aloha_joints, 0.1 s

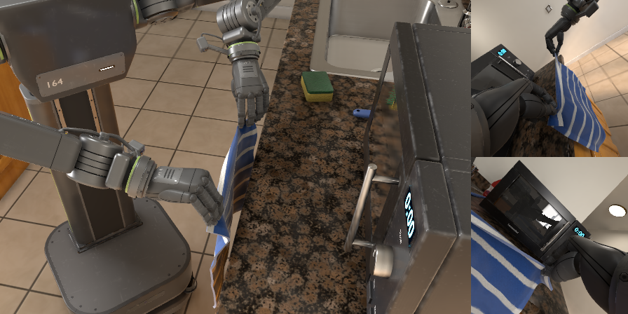R joints 113 24 -127 98 -16 -18 131, 607 47 1005, 40 42 -81, 55 60 59, 0, tips 13 34 105, 18 42 105, 3 39 106, -10 38 103, -23 40 91. L joints 127 79 -120 139 68 -54 47, 433 218 1005, 14 -6 -99, -92 37 -15, 0, tips 13 -41 104, 19 -50 105, 3 -46 106, -11 -41 102, -23 -43 92. Torso joints 667. Camera 1014 -197 1545, -61 42 -67, 55 83 2
[2.216, 1.387, -2.093, 2.431, 1.185, -0.943, 0.816, 0.00, 0.013, -0.041, 0.104, 0.019, -0.050, 0.105, 0.003, -0.046, 0.106, -0.011, -0.041, 0.102, -0.023, -0.043, 0.092, 1.970, 0.417, -2.220, 1.712, -0.286, -0.318, 2.288, 0.00, 0.013, 0.034, 0.105, 0.018, 0.042, 0.105, 0.003, 0.039, 0.106, -0.010, 0.038, 0.103, -0.023, 0.040, 0.091, 0.667]

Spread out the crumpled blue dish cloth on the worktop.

[2.133, 1.485, -2.167, 2.377, 1.046, -0.842, 0.763, 0.00, 0.019, -0.081, 0.076, 0.016, -0.029, 0.095, 0.004, -0.031, 0.098, -0.011, -0.042, 0.102, -0.023, -0.043, 0.092, 1.832, 0.300, -2.181, 1.565, -0.327, -0.345, 2.295, 0.01, 0.019, 0.075, 0.076, 0.014, 0.017, 0.091, 0.005, 0.026, 0.098, -0.010, 0.039, 0.103, -0.023, 0.041, 0.092, 0.666]
